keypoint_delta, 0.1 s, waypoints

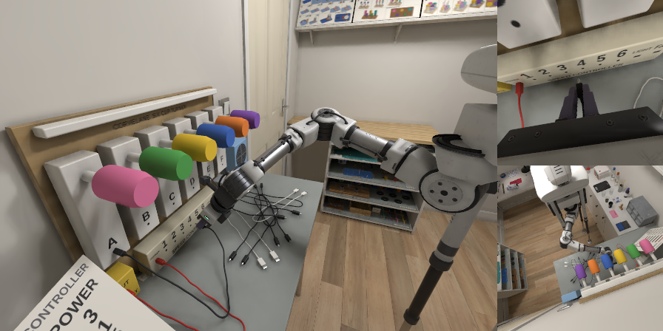R -163 478 572, -57 79 24, 40 0 92, 12. Base. Camera 1391, -1 43 90, 100 2 0

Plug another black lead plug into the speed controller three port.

R485509487504500512495500490 B500500500
